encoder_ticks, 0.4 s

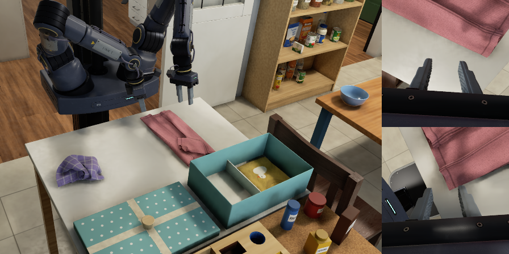R joints -6 45 41 120 -53 41 12, 312 54 74, -2 25 -97, 95 -29 -10, 40. L joints -2 15 4 130 -49 34 -24, 373 218 91, 22 6 -97, -91 -36 -22, 42. Torso joints 463. Base. Camera 1499 -562 945, -66 48 -58, 53 84 10
1984,2564,2520,3409,1450,2517,2187,40,2029,2214,2089,3531,1486,2432,1771,42,463,0,0,2048

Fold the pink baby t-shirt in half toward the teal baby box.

1927,2588,2505,3405,1369,2546,2169,43,2104,2192,2125,3603,1570,2365,1563,42,463,0,0,2048
